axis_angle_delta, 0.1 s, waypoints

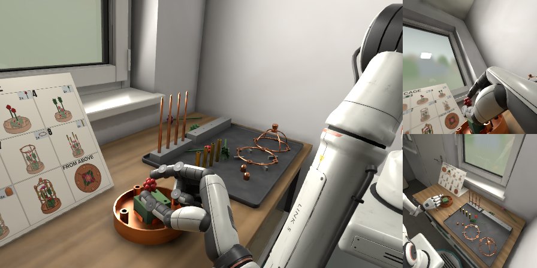R 528 372 106, 99 4 -12, 11 -76 64, 11, tips 21 43 177, 22 88 178, 9 62 93, -15 60 83, -31 58 75. Base. Camera 232 758 412, 44 -82 -36, -86 -50 11

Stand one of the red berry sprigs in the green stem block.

position: 0.0 0.1 -0.6; rotation: 0.67 -0.69 0.26 0.3; gripper: 0.0; thumb: 0.1 0.6 -0.1; index: 0.0 -0.5 -0.1; middle: 0.0 0.0 0.0; ring: 0.0 0.0 -0.1; little: 0.0 0.0 0.0
base: 0.0 -0.1 0.0
